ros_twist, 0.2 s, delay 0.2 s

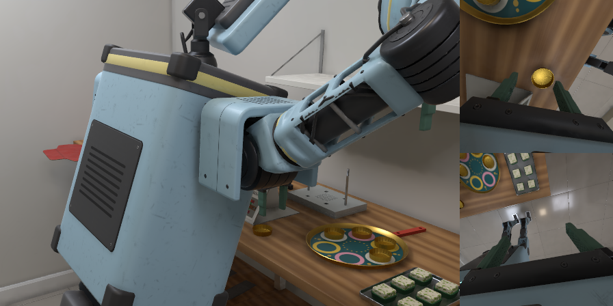R 290 -320 441, 0 0 -100, 0 -100 0, 110. L 428 174 78, 0 -1 -100, -99 -10 0, 71. Base. Camera -460 -874 603, 55 79 -25, 82 -57 2

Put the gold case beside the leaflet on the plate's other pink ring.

right_twist: {linear: {x: 0.000, y: 0.000, z: 0.000}, angular: {x: 0.00, y: 0.00, z: 0.00}}
right_gripper: {position: 0.110}
left_twist: {linear: {x: -0.015, y: 0.011, z: -0.034}, angular: {x: 0.00, y: -0.01, z: -0.09}}
left_gripper: {position: 0.071}
cmd_vel: {linear: {x: 0.000, y: 0.000}, angular: {z: 0.00}}
